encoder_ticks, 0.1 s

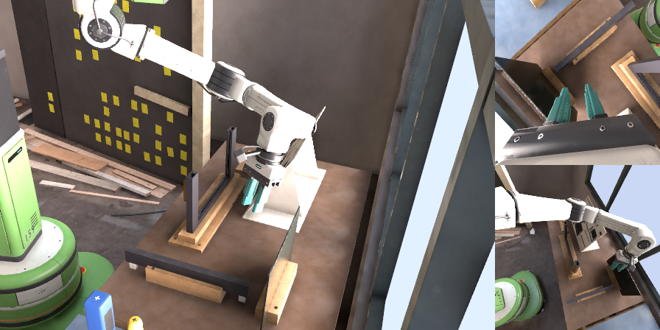R joints -12 65 78 70 -80 -91 -102, 788 -292 253, -22 -19 -96, -73 69 3, 30. Torso joints 538. Base. Camera 821 -1299 970, -4 86 -51, 99 8 6
1911,2792,2930,2845,1140,1017,886,30,538,0,0,2048

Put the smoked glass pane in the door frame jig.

1952,2787,2893,2756,1141,1055,847,30,538,0,0,2048
